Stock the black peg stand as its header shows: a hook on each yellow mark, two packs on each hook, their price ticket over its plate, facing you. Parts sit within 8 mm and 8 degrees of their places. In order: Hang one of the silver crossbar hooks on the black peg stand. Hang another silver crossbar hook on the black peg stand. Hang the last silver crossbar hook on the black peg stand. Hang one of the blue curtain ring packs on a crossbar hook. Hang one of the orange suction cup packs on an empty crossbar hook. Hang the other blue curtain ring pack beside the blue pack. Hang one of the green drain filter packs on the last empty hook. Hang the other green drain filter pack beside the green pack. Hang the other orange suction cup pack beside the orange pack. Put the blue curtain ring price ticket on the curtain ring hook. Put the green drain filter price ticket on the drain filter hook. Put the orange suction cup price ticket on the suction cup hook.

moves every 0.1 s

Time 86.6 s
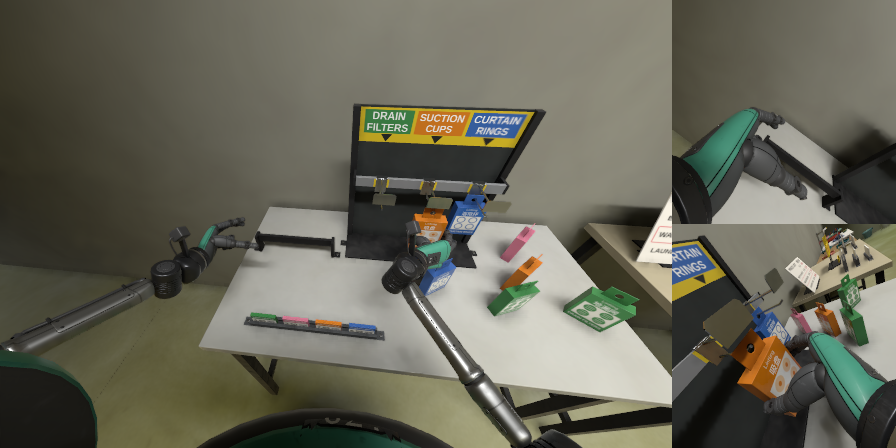C544 R565614362512535593599498488080t515498625i523594626m506593625r490542556l478542551e569605244 L435616364577538552556500417096t515512623i524395625m506393625r490460566l479461559e380569246 E506543

R503503521e499495519
R503501526e495494522
R503500529t499507501i501497500m499495500r500501499e498490527
R503501529e502488529
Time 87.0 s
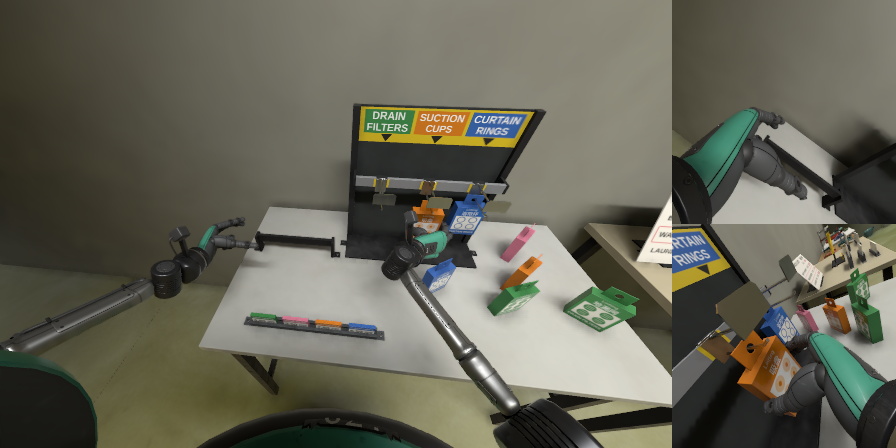C544 R566615371512535593599499488080t515498625i524594626m506593625r490542556l478542551e568602253 L435616364577538552556500417096t515512623i524395625m506393625r490460566l479461559e380569246 E506543

R504501527e501488526
R504502523e497491521
R503503515
R501503507
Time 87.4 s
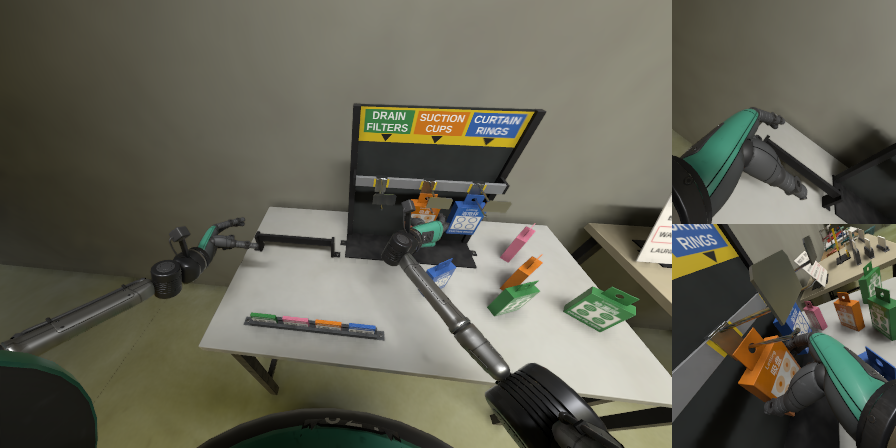C544 R567615381512535593599499488080t514498625i524593626m505593625r490543556l478542551e567598261 L435616364577538552556500417096t515512623i524395625m506393625r490460566l479461559e380569246 E506543

hold
R500502500
hold
hold
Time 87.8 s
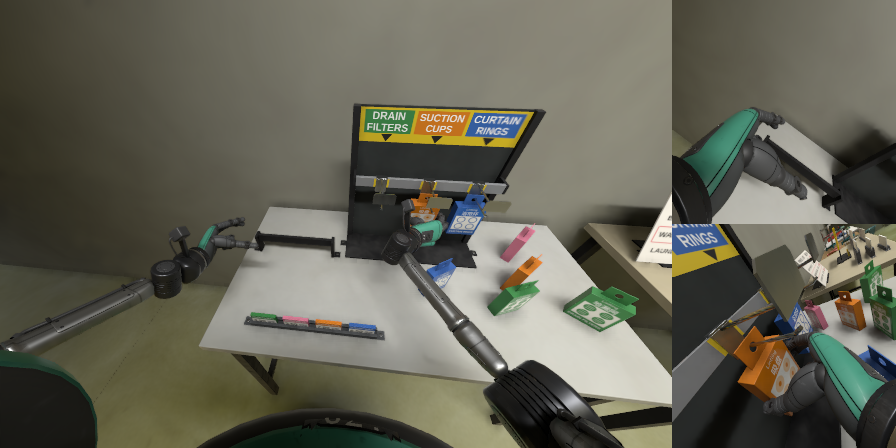C544 R567616381512535593599499488080t515498625i525593626m505593625r490543556l478542551e567598262 L435616364577538552556500417096t515512623i524395625m506393625r490460566l479461559e380569247 E506543

hold
R500500500497500501500
R499499500495500501500
R499498500493500501500
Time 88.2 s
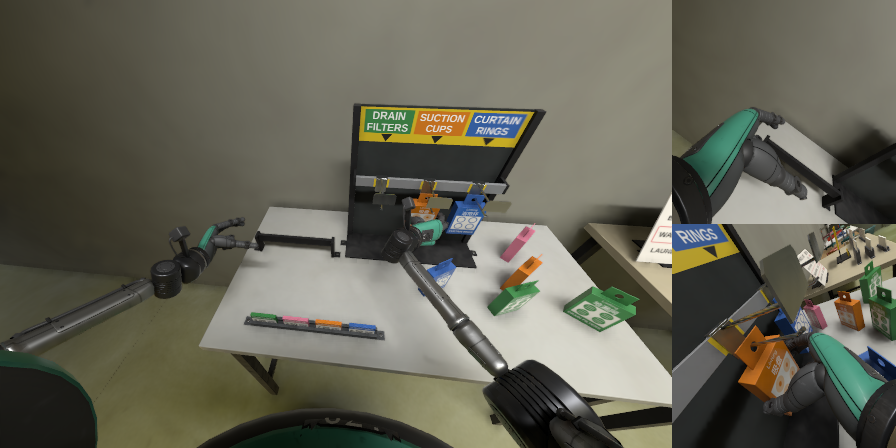C544 R567616381512538592599499488080t515498625i525593626m505593625r490543556l478542551e567598262 L435616364577538552556500417096t515512623i524395625m506393625r490460566l479461559e380569247 E506543

R499497500492500501500
R499498500494500501500
R500500501
R500501501499500500500
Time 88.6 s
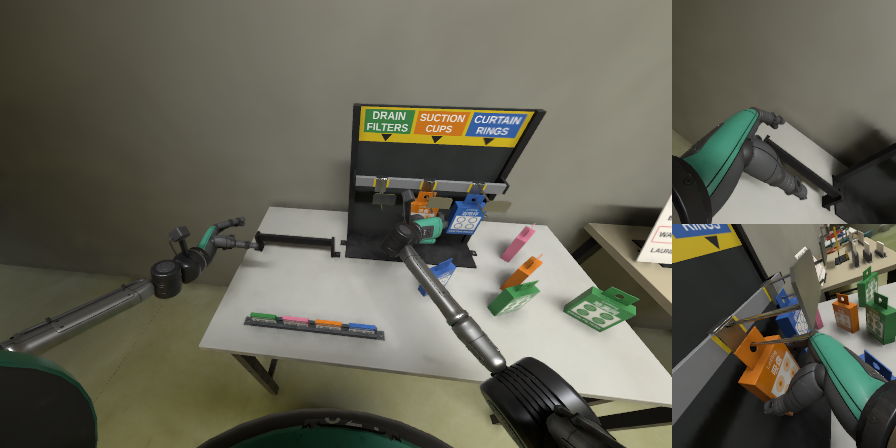C544 R567615381511545588599499488080t515498625i525594626m505593625r490543556l478542551e566597263 L435616364577538552556500417096t515512623i524395625m506393625r490460566l479461559e380569246 E506543

hold
R500501500
hold
Rt500508501i499497500m501496500
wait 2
Rt500504500i499499500m500498500
Rt499500500i501500500m499500500
Rt499499500i500501500m499501500
Rt499498500i500502500m499502500
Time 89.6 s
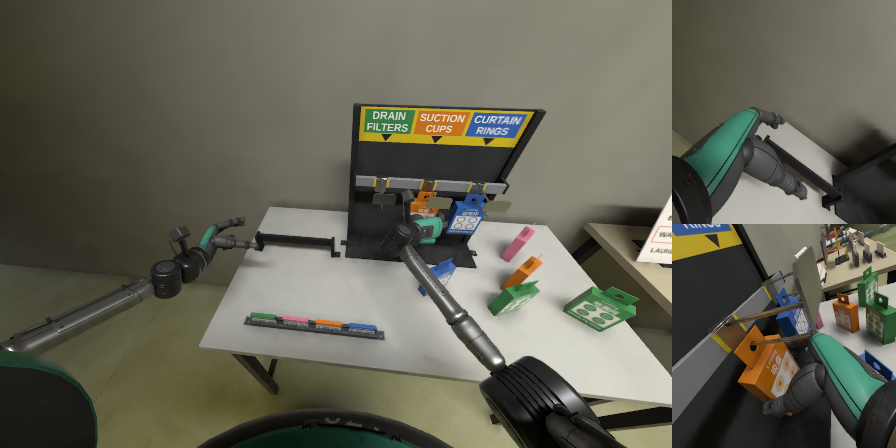C544 R567616381511546588599499488083t515496625i525595625m506594625r490543556l478542551e566597263 L435616364577538552556500417096t515512623i524395625m506393625r490460566l479461559e380569246 E506543

Rt500498500i500503500m500502500
Rt500497500i500503500m500503500
Rt500493499i500509499m500510500r500499504l500499503
Rm501510500
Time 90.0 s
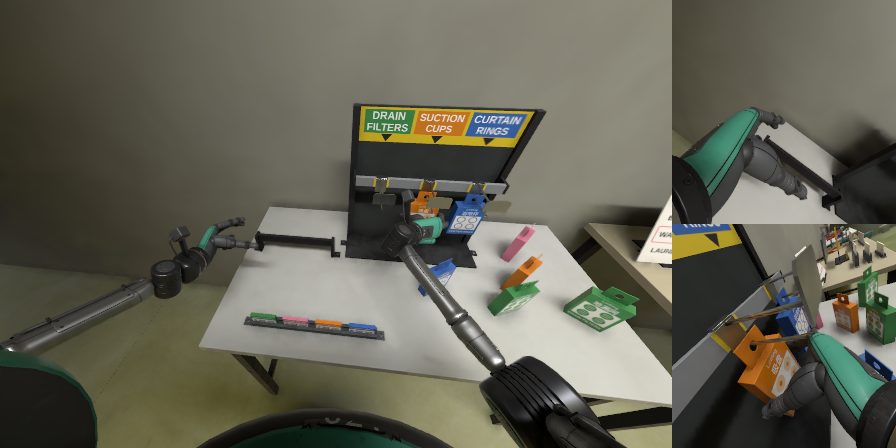C544 R567616381511546588599499488096t515491624i525602625m505601626r490542557l478541552e566597263 L435616364577538552556500417096t515512623i524395625m506393625r490460566l479461559e380569246 E506543

Rt500496499i499506499r500498507l501498506
Rr500499504l500499504
Rt500499500r500500502l500500502
Rr500500502l500500502
hold
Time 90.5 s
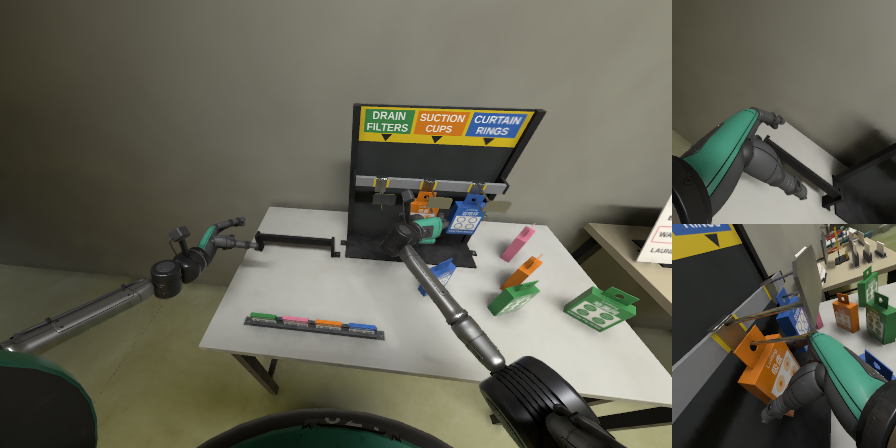C544 R567616381511546588599499488096t515488623i524605624m506606626r490541563l478540557e566597263 L435616364577538552556500417096t515512623i524395625m506393625r490460566l479461559e380569246 E506543

hold
Rr500500502l500500502
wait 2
Rr500499501
R500500496
R499500488
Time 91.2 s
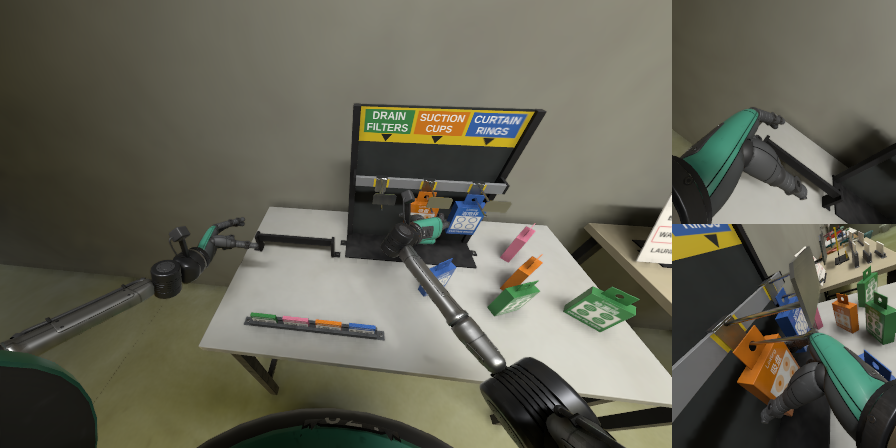C544 R567616380511546588599499488096t515488623i524605624m506606626r490540566l478540559e566597263 L435616364577538552556500417096t515512623i524395625m506393625r490460566l479461559e380569246 E506543

R497500476
R496500463
R495497453501499500500e516512463
R494494448501498500500e519510459
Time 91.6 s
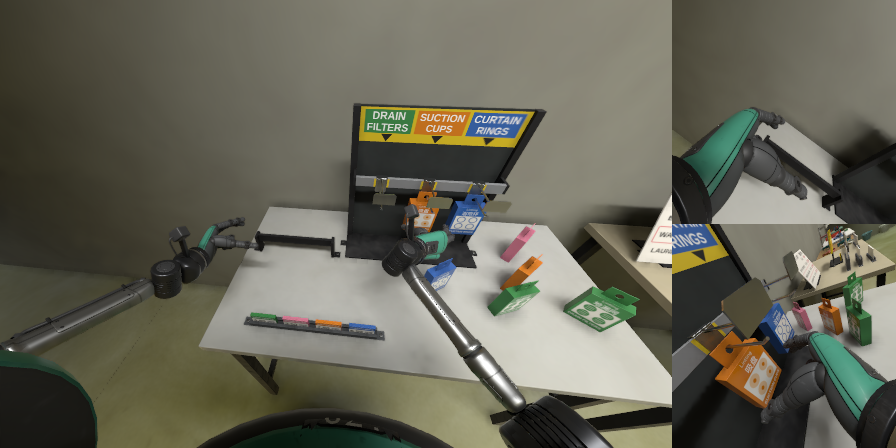C544 R565615365510545589599499489096t515488623i524605624m506606626r490540566l478540559e570602252 L435616364577538552556500417096t515512623i524395625m506393625r490460566l479461559e380569246 E506543

R497495446501495500500e525507453
R504499446501492500500e532501447
R513506447502489501500e543492442
R521514451502486501500
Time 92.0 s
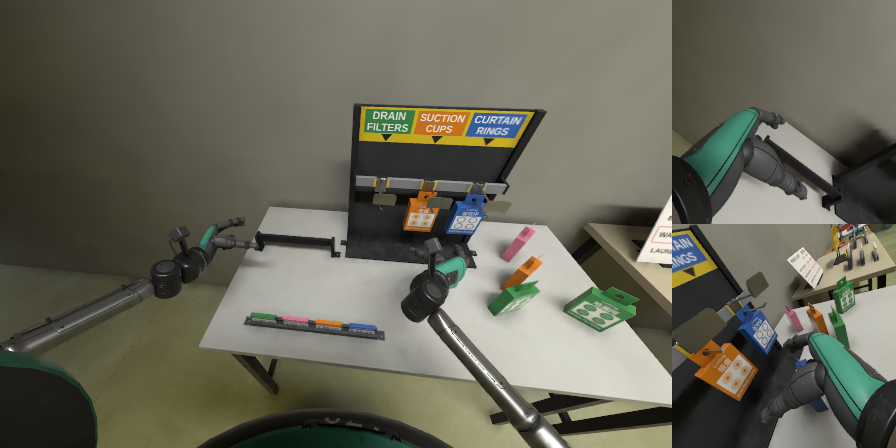C544 R567616344499544590600500501096t515488623i524605624m506606626r490540566l478540559e583602231 L435616364577538552556500417096t515512623i524395625m506393625r490460566l479461559e380569246 E506543

R527523457502484501500
R531530464503484501500
R531536472503483501500
R529542482503483501500
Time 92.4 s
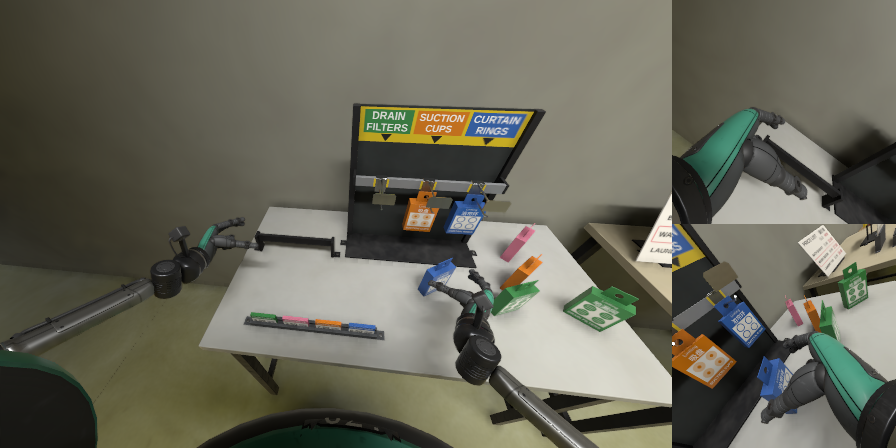C544 R578628331478540589597500524096t515488623i524605624m506606626r490540566l478540559e602589213 L435616364577538552556500417096t515512623i524395625m506393625r490460566l479461559e380569247 E506543

R523541492502485501500
R514536500501488501500
R507525504501492500500
R502514504500496500500
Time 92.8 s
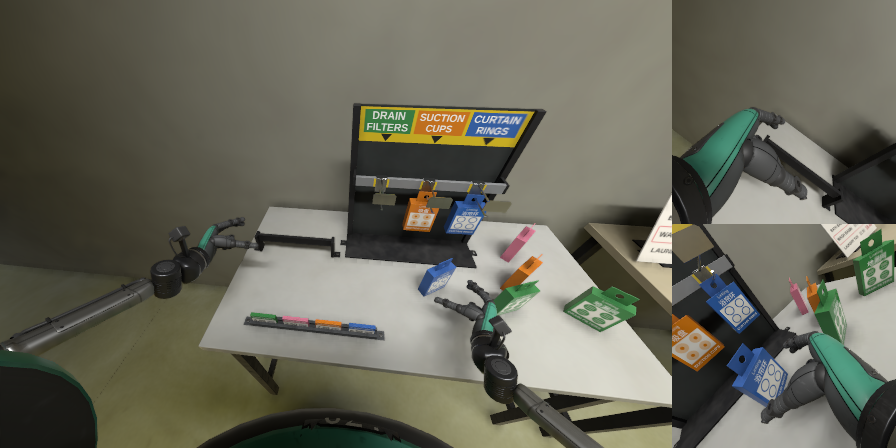C544 R583641330464538585592500539096t515488623i524605624m506606626r490540566l478540559e605585211 L435616364577538552556500417096t515512623i524395625m506393625r490460566l479461559e380569246 E506543

R500506502
R499502501
R500501500500500500500
hold
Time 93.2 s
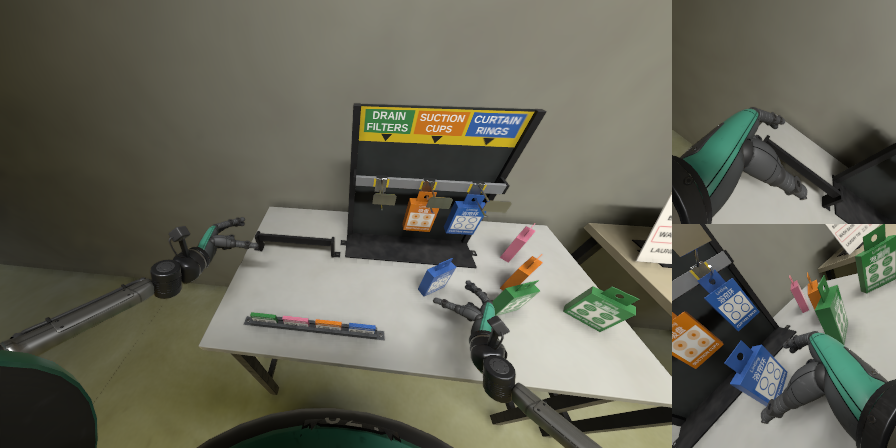C544 R583642331464538585592501539096t515488623i524605624m506606626r490540566l478540559e605586212 L435616364577538552556500417096t515512623i524395625m506393625r490460566l479461559e380569246 E506543

hold
hold
R499501506
R497504513500499499500
R495507521501499499500
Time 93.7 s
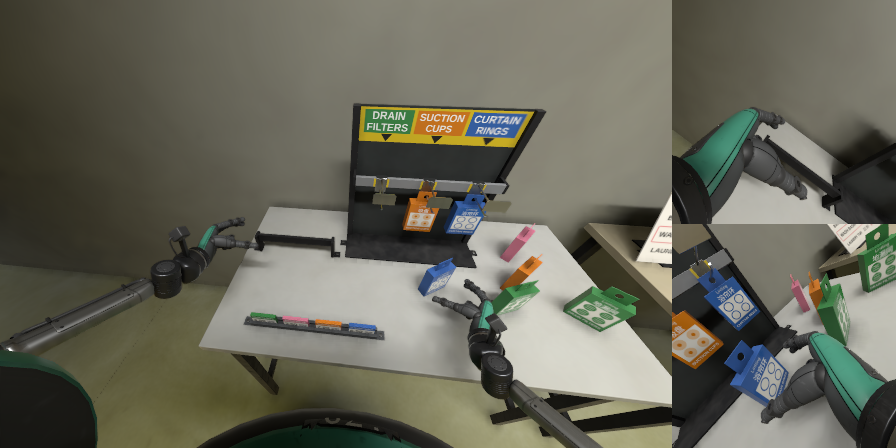C544 R582643333463538585592500539096t515488623i524605624m506606626r490540566l478540559e604587213 L435616364577538552556500417096t515512623i524395625m506393625r490460566l479461559e380569247 E506543

R494509524
R493509524
R492507520
R494505513
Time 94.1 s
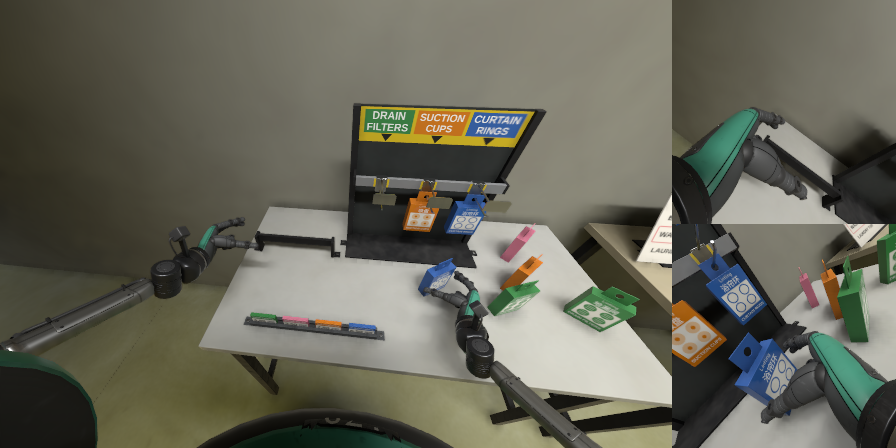C544 R580646342463537585592499540096t515488623i524605624m506606626r490540566l478540559e598593220 L435616364577538552556500417096t515512623i524395625m506393625r490460566l479461559e380569246 E506543

R497503507
R499502503500500499500
hold
hold
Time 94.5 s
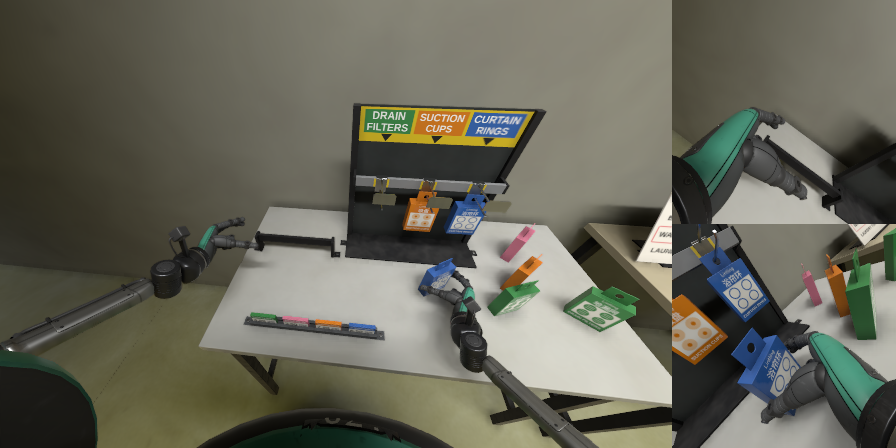C544 R579647344463538585592499540096t515488623i524605624m506606626r490540566l478540559e597594222 L435616364577538552556500417096t515512623i524395625m506393625r490460566l479461559e380569246 E506543

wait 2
Rt500506501i500491501m500496500
hold
Rt500507501m500496500
Ri500495500m500495500
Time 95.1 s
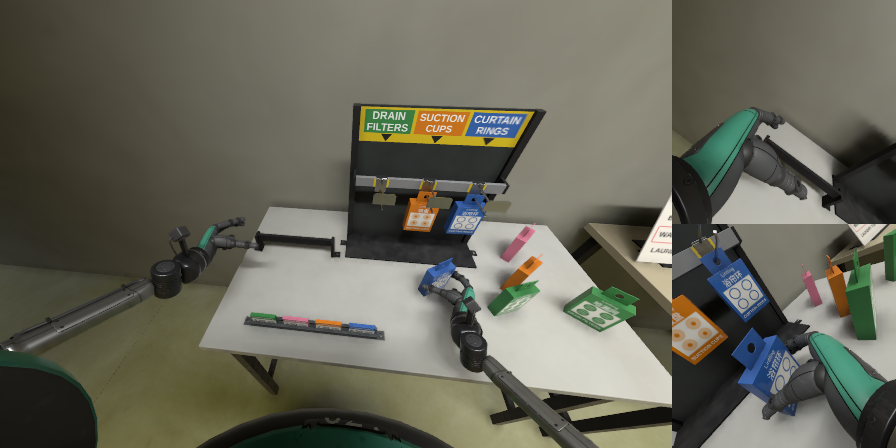C544 R579647344463538585592499540091t515493624i524597625m506602625r490540566l478540559e597594222 L435616364577538552556500417096t515512623i524395625m506393625r490460566l479461559e380569246 E506543

Rt500501501i500498500
Rt500498500i500499500m500495500
Rm500495500
Rm500495500
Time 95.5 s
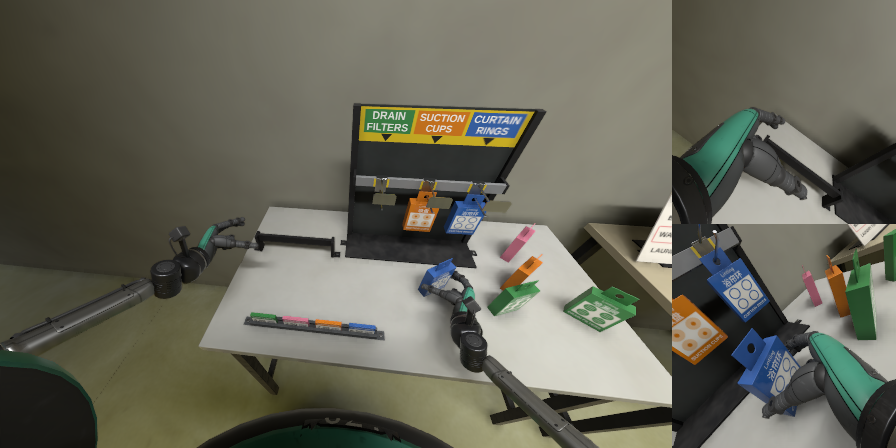C544 R579647344463538585592499540088t515493624i524596625m506596625r490540566l478540559e597594222 L435616364577538552556500417096t515512623i524395625m506393625r490460566l479461559e380569246 E506543

Rm500495500
Rt500499500m500495500
Rm500495500
Rm500495500
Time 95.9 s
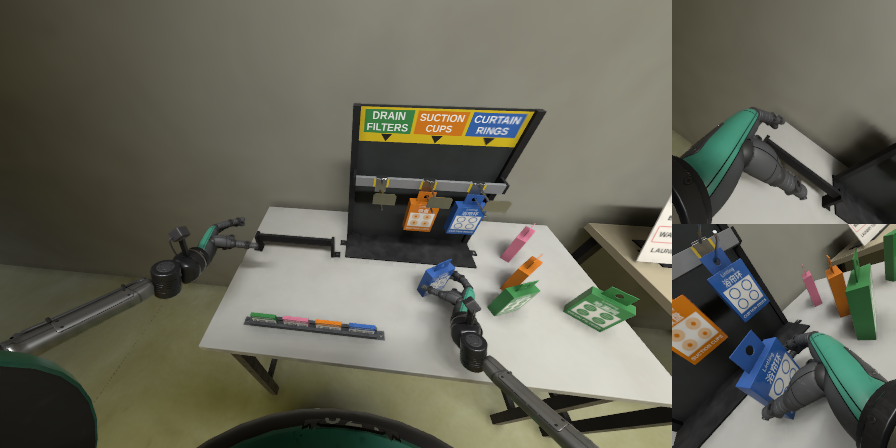C544 R579647344463538585592499540088t515491624i524596625m506591625r490540566l478540559e597594222 L435616364577538552556500417096t515512623i524395625m506393625r490460566l479461559e380569246 E506543

Rt500506502i500497501m500499500
Rt500512503i500495501m500498500r500501498l501500498
Rt500513503i500494501r500500497
Rt500510501m500495499l501500497
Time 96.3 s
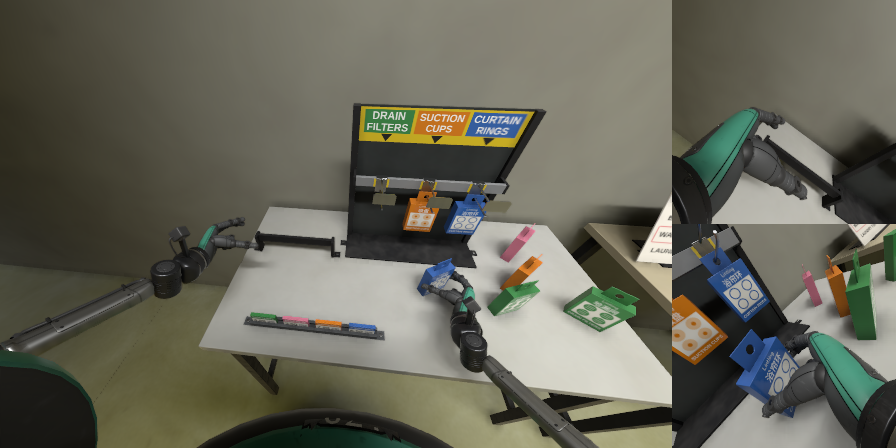C544 R579647344463538585592499540083t515495625i524593626m506592626r490540564l479540558e597594222 L435616364577538552556500417096t515512623i524395625m506393625r490460566l479461559e380569246 E506543

Rt499507501m500493499r500500497
Rr500500497l501500498
Rl500500498
Rt500506501r500500497l500500498
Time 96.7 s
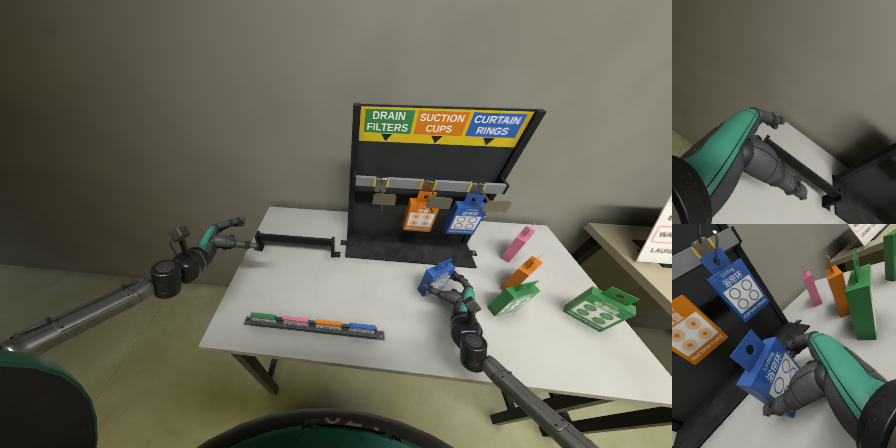C544 R579647344463538585592499540081t515496625i524592626m506591625r491540561l479540555e597594222 L435616364577538552556500417096t515512623i524395625m506393625r490460566l479461559e380569246 E506543

hold
R500498500m500495500r499500497l500501498
R499491500500501500500
R500481500500503500500
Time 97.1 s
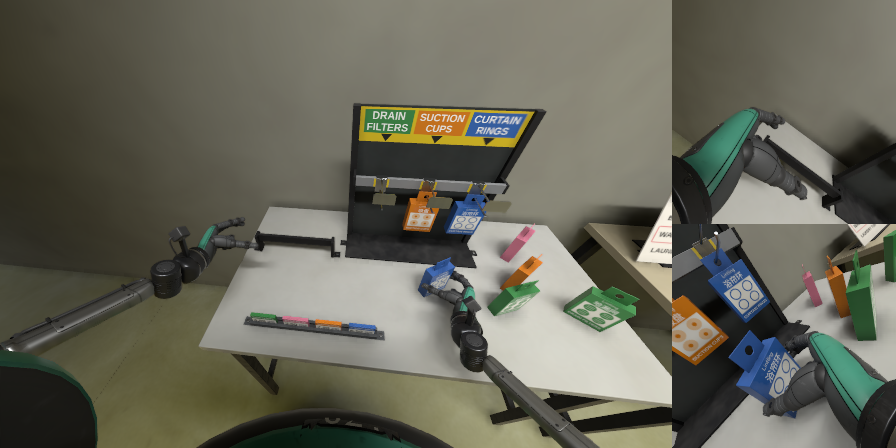C544 R579646344464538585592499540081t515496625i524592626m506591625r490540558l479540553e597594221 L435616364577538552556500417096t515512623i524395625m506393625r490460566l479461559e380569246 E506543

R504467502500508500500t500507501i500497500m500494500r500501499l500501498e509493499
R510458503500514501500
R517455504500518501500
R522458503499520500500r500501499
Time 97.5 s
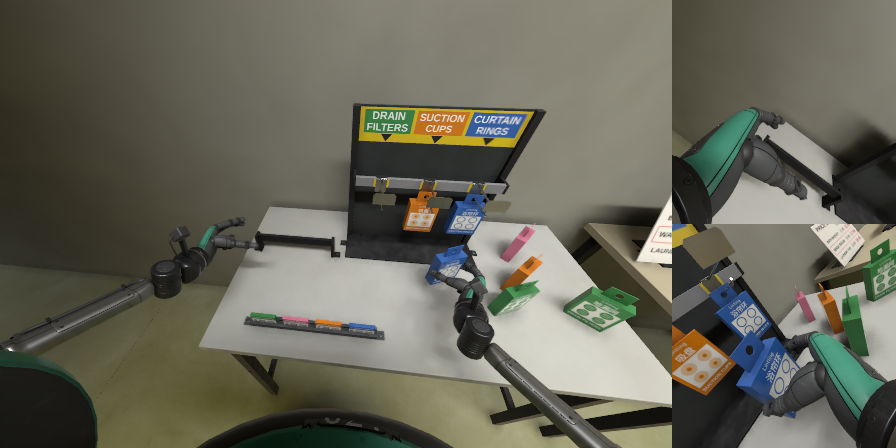C544 R583631345478538590597500524081t515495625i524591626m506591625r490541557l478541551e600592221 L435616364577538552556500417096t515512623i524395625m506393625r490460566l479461559e380569246 E506543

R525462505500521500500
R526466506500520500500
R522471508500517500500r500502499
R515476508500514500500
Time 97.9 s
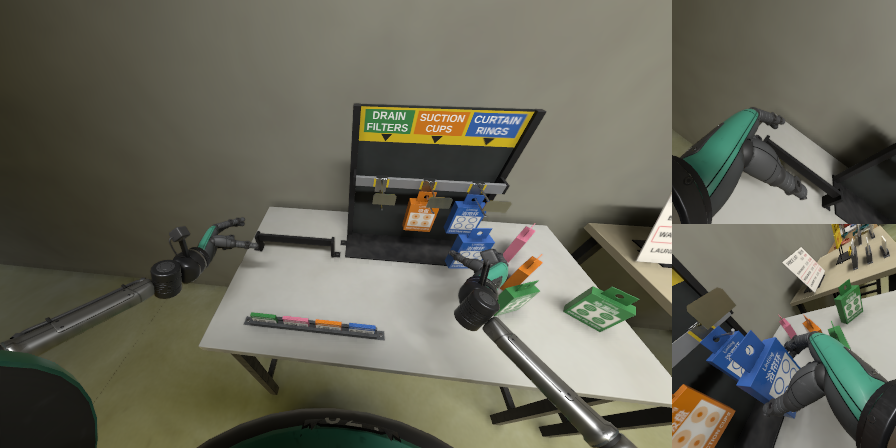C544 R594617347503539592600500497081t515496625i524591626m506591625r490542556l478541551e597594225 L435616364577538552556500417096t515512623i524395625m506393625r490460566l479461559e380569246 E506543

R508483508500509500500
R503490505500505500500
R501495503
hold
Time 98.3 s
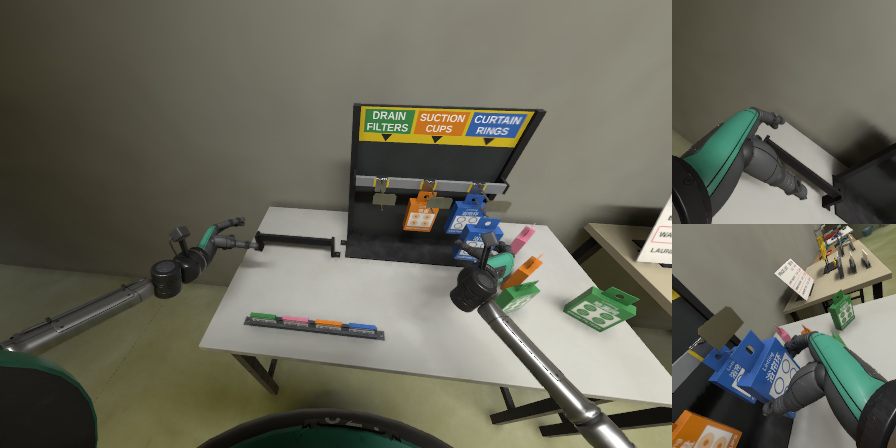C544 R596612349511539592599500488080t515496625i524591626m506591625r490543556l478541551e595596229 L435616364577538552556500417096t515512623i524395625m506393625r490460566l479461559e380569246 E506543

hold
hold
hold
R503500505501501500500
R506499510502501499500
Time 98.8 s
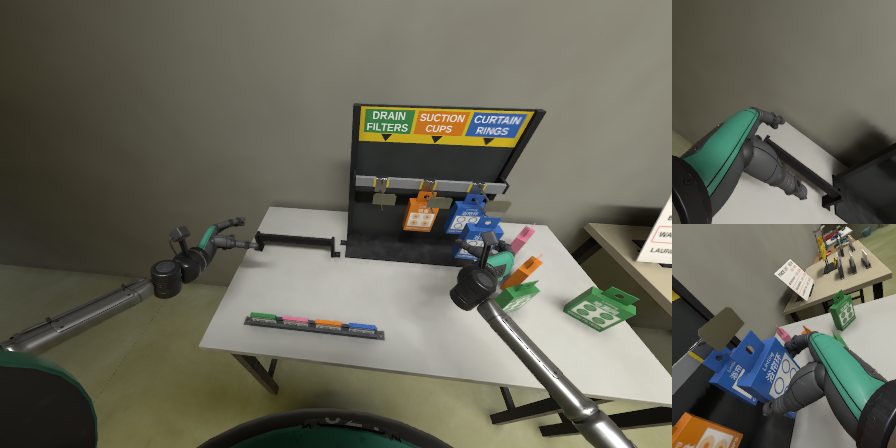C544 R597612351511538592599500488081t515495625i524591626m506591625r490543556l478541551e594596230 L435616364577538552556500417096t515512623i524395625m506393625r490460566l479461559e380569246 E506543

R506499513
R505500513
R503502512501500500500
R502503512
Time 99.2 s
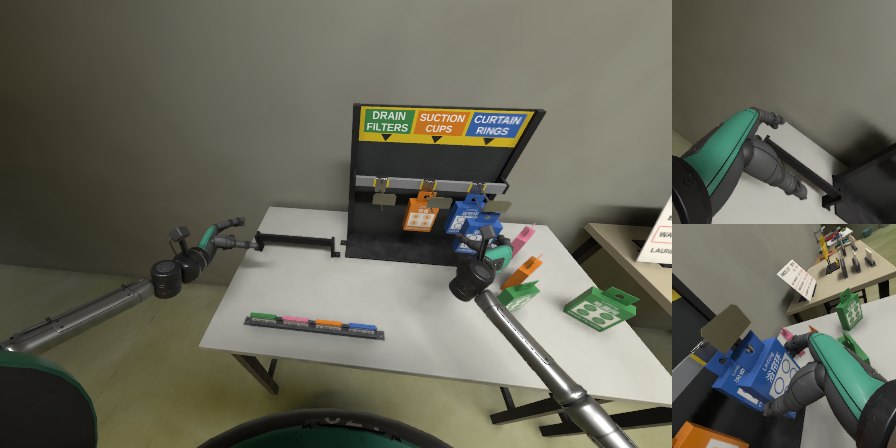C544 R599613356512536592599500487081t515495625i524591626m506591625r490543556l478541551e593597234 L435616364577538552556500417096t515512623i524395625m506393625r490460566l479461559e380569246 E506543

R501504513
R502504514e498499513
R502505511
R502504507
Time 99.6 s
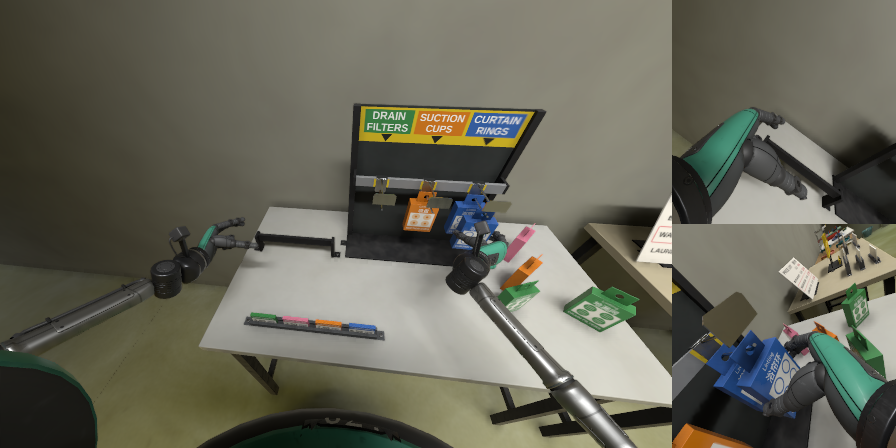C544 R600615361512536592599500487080t515495625i524591626m506591625r490543556l478541551e592597238 L435616364577538552556500417096t515512623i524395625m506393625r490460566l479461559e380569246 E506543

hold
hold
hold
hold
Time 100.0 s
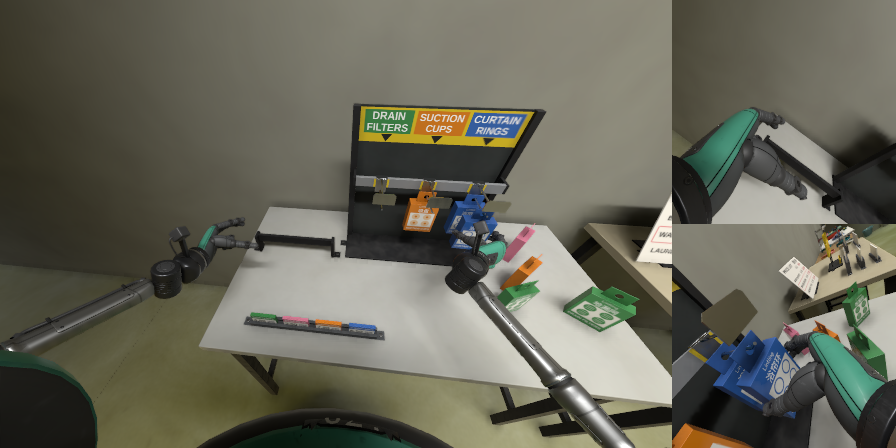C544 R600615361512536592599500487080t515496625i524591626m506591625r490543556l478541551e591597239 L435616364577538552556500417096t515512623i524395625m506393625r490460566l479461559e380569246 E506543

hold
Rt500503501i500499500m500497500
Rt499500500i499500500m500499500
Rt500499500i500501500m500501500
Rt500499500i500502500m500502500
Rt500499500i500503500m500503500
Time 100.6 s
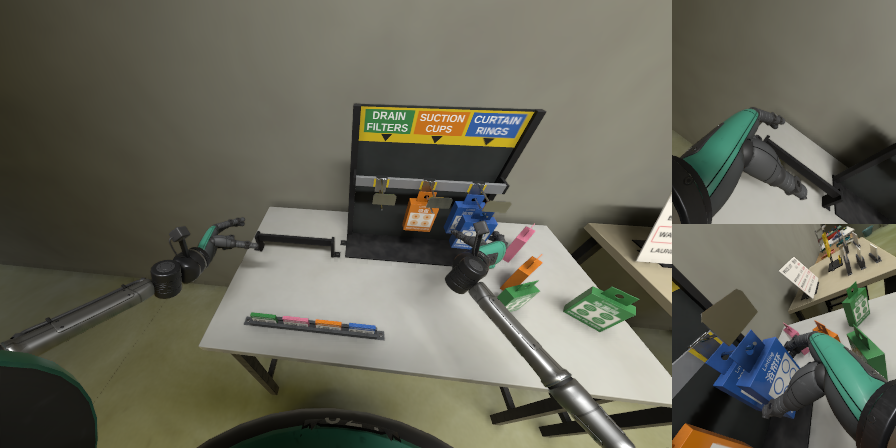C544 R600615361512536592599500487085t515493624i524593626m506593625r490543556l478541551e591597239 L435616364577538552556500417096t515512623i524395625m506393625r490460566l479461559e380569246 E506543

Rt500498500i500503500m500503500
Rt500495499i500507500m500512500r500498504l500499501
Ri500508500m500512500l501498505
Rr500498507l500499504
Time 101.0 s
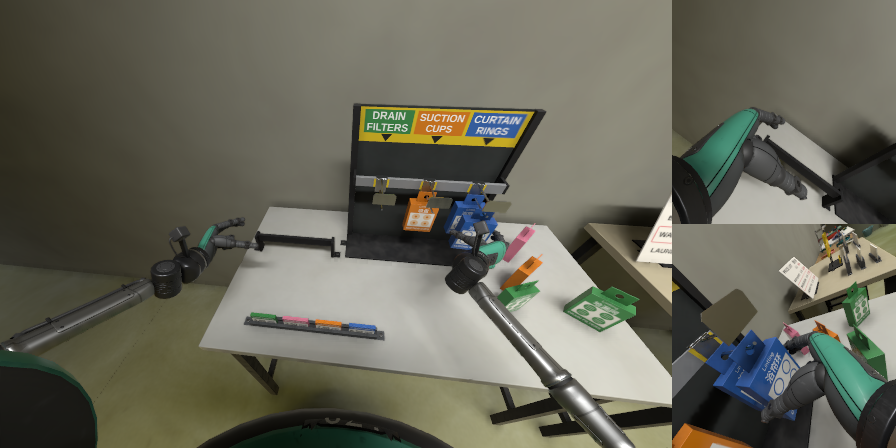C544 R600615361512536592599500487096t515489623i524602626m506604626r490541559l479540554e591597239 L435616364577538552556500417096t515512623i524395625m506393625r490460566l479461559e380569246 E506543

Ri500505499l500499503
Rl500500502
Rm500501500r500500502
Rr500500502l500500502
Ri500501500
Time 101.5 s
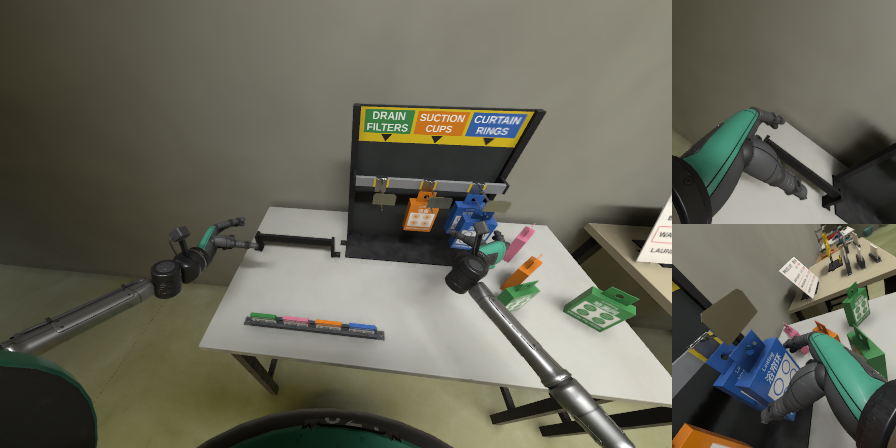C544 R600615361512536592599500487096t515488623i524605624m506606626r490541564l478540557e591597239 L435616364577538552556500417096t515512623i524395625m506393625r490460566l479461559e380569246 E506543

Rr500500502l500500502
hold
hold
Rl501500501
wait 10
R499499496
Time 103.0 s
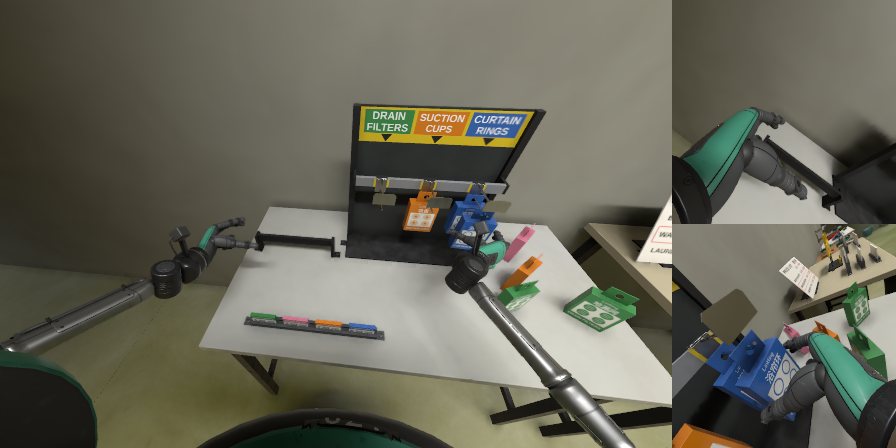C544 R600615361512536592599500487096t515488623i524605625m506606626r490541566l479539559e591597239 L435616364577538552556500417096t515512623i524395625m506393625r490460566l479461559e380569246 E506543

R497498488
R499497476500501500500
R505495465500504500500
R515494458500508500500
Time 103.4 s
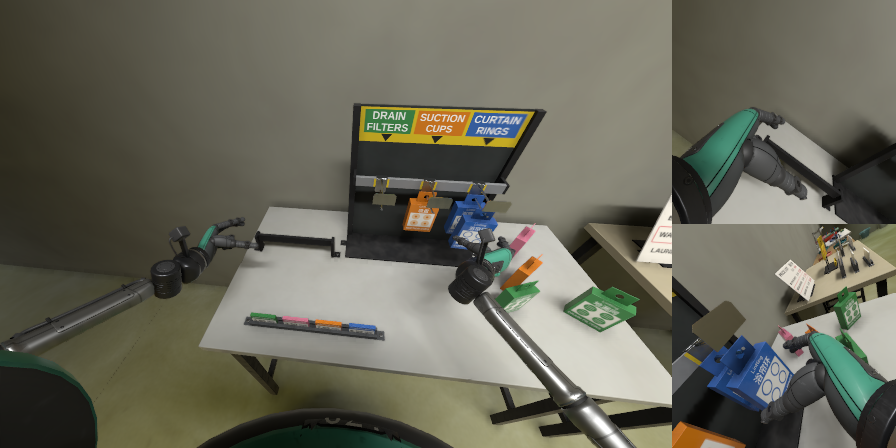C544 R600614352514536592599500485096t515488623i524605625m506606626r490541566l479539559e594597232 L435616364577538552556500417096t515512623i524395625m506393625r490460566l479461559e380569246 E506543

R525494455500511500500
R533496456500512500500e514490470
R538499458500513500500e514488472
R540502461500513500500
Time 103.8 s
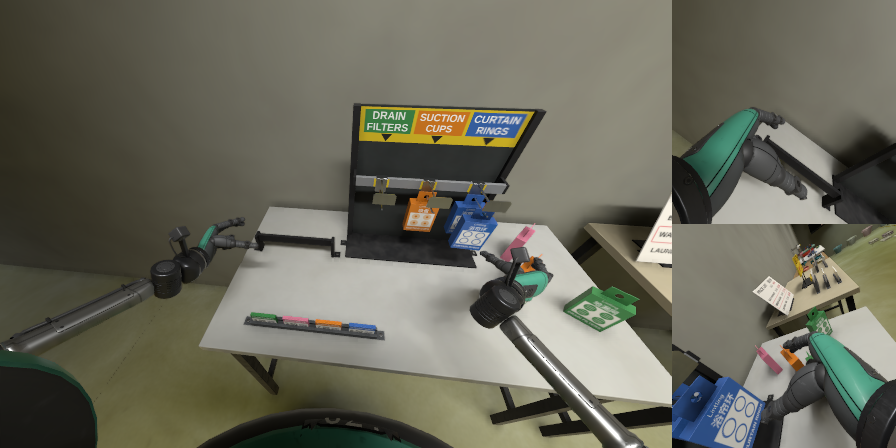C544 R612612335528537589596500470096t515488623i524605625m506606625r490541566l479539559e599593220 L435616364577538552556500417096t515512623i524395625m506393625r490460566l479461559e380569246 E506543

R542505463500513500500
R544509466499513500500
R545512468499513500500
R545516472500513500500e503494489
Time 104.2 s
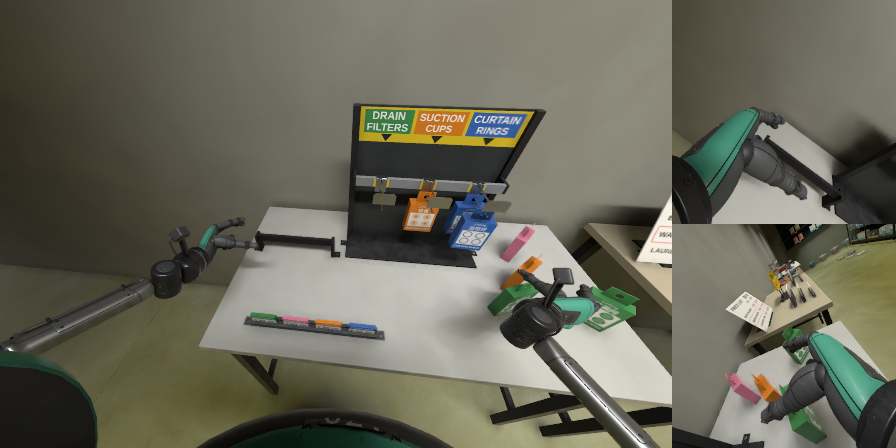C544 R630615320542537583589500454096t515488623i524605625m506606625r490541566l479539559e601589211 L435616364577538552556500417096t515512623i524395625m506393625r490460566l479461559e380569246 E506543

R546520476500513500500
R547524480500513500500
R546528484499512501500
R544531488500511500500e497506513
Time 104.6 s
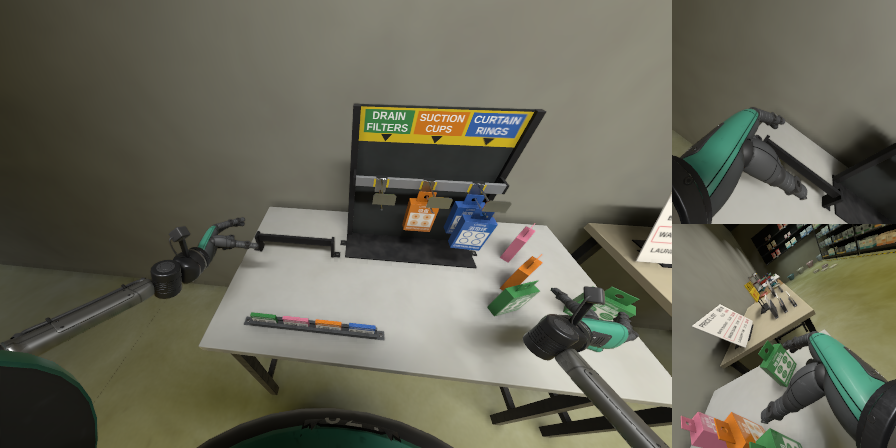C544 R649625311556537574580500440096t515488623i524605625m506606625r490541566l479539559e601589210 L435616364577538552556500417096t515512623i524395625m506393625r490460566l479461559e380569246 E506543

R542535492500511500500e497508519
R536534496500509500500e496509523
R528530499499507501500
R519521500499505500500
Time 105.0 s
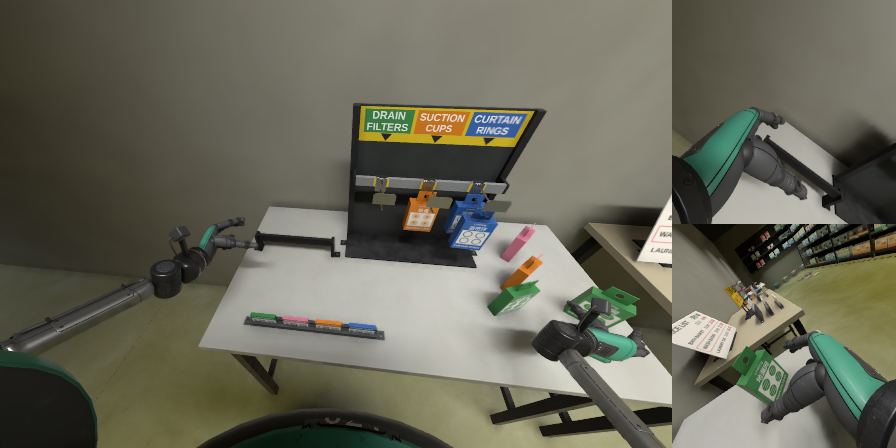C544 R664638309565537567572500430096t515488623i524605625m506606625r490541566l479539559e599592218 L435616364577538552556500417096t515512623i524395625m506393625r490460566l479461559e380569246 E506543

R511513501
R505505501500502500500
hold
R500500500
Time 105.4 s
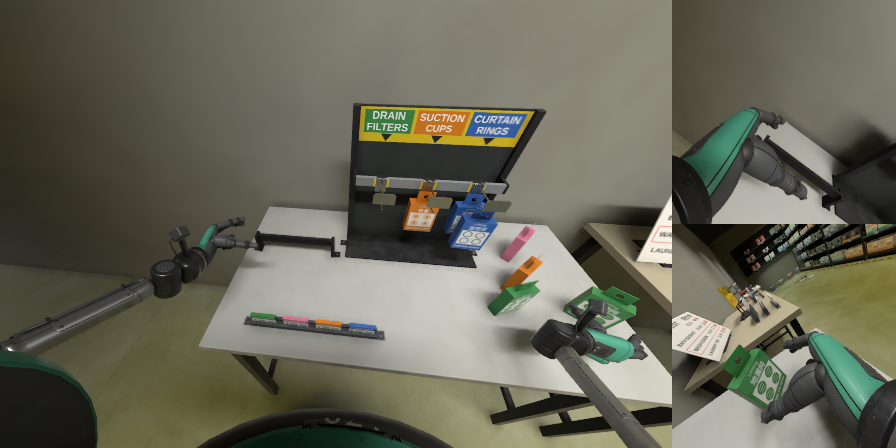C544 R667642309567537564569500428096t515488623i524605625m506606625r490541566l479539559e598593222 L435616364577538552556500417096t515512623i524395625m506393625r490460566l479461559e380569246 E506543

hold
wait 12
R504502504
R510505510
R516508516
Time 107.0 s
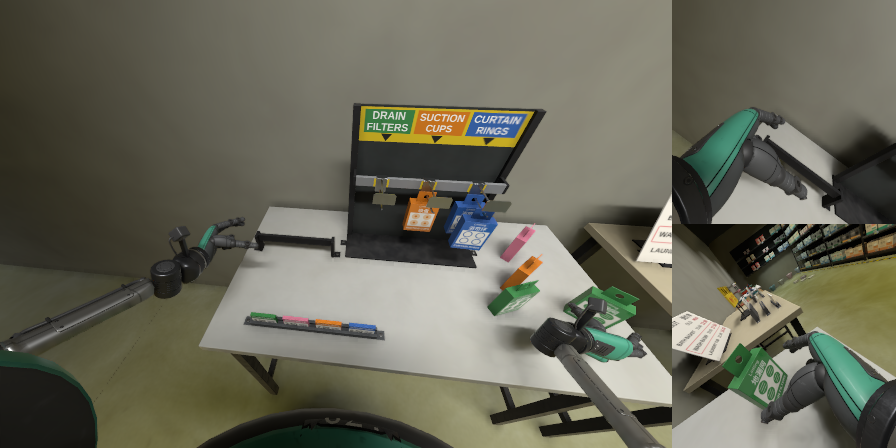C544 R669643311567537564569500428096t515488623i524605625m506606625r490541566l479539559e598594225 L435616364577538552556500417096t515512623i524395625m506393625r490460566l479461559e380569247 E506543

R518510519
R518509518
R516508515
R511506510
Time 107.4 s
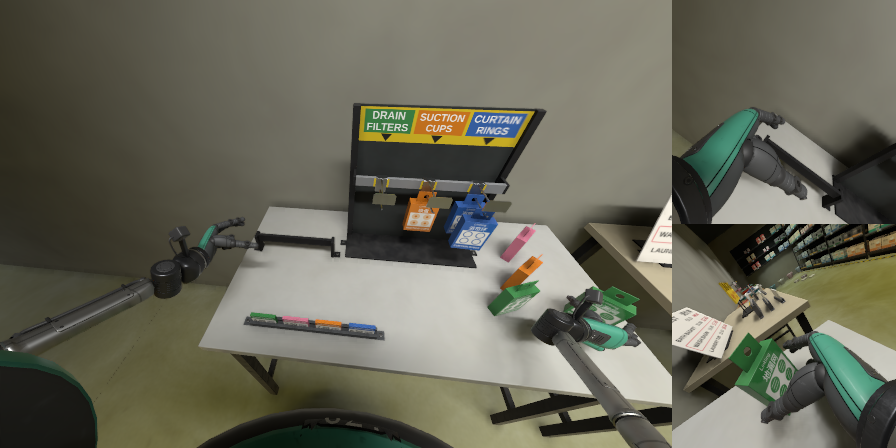C544 R676647317567538564570500428096t515488623i524605625m506606625r490541566l479539559e597594236 L435616363576538552556500417096t515512623i524395625m506393625r490460566l479461559e380569246 E506543

R507503506
hold
hold
hold
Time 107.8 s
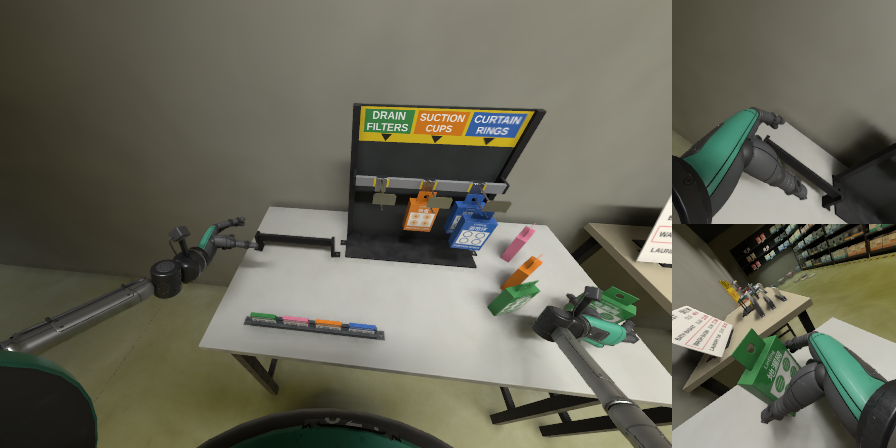C544 R677648319567538564570500428096t515488623i524605625m506606625r490541566l479539559e597593239 L435616364577538552556500417096t515512623i524395625m506393625r490460566l479461559e380569246 E506543

R500500500
hold
hold
R500500500500499500500
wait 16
Rt500509502i500496501m500496500
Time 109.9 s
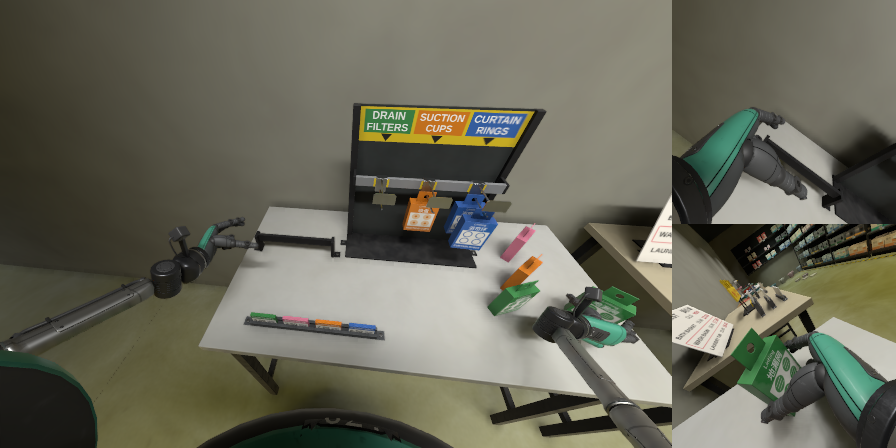C544 R677648319566538565570500429096t515488623i524605625m506606625r490541566l479539559e597593239 L435616364577538552556500417096t515512623i524395625m506393625r490460566l479461559e380569246 E506543

Ri500495501m500495500
Rt500509501i500496500
Rt500501500i500503499m500495500
Ri500506498m500495500
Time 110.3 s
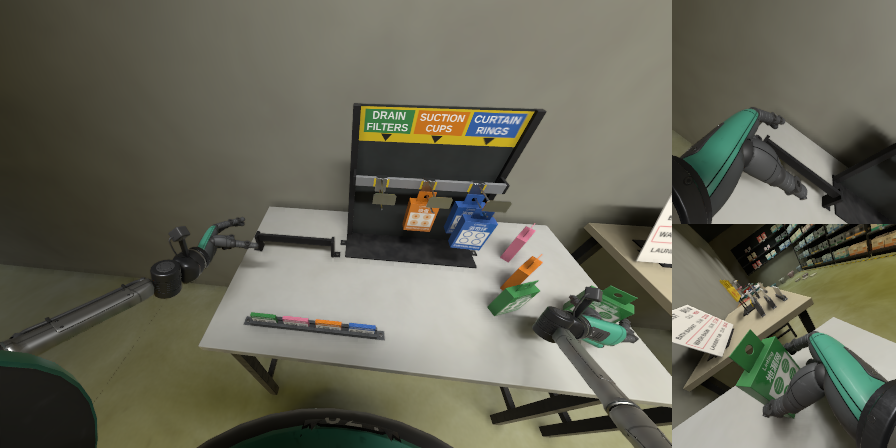C544 R677648319566538565570500429090t515494624i523598627m506601625r490541566l479539559e597593239 L435616364577538552556500417096t515512623i524395625m506393625r490460566l479461559e380569246 E506543

hold
Rm500495500
Rm500495500
Rm500495500
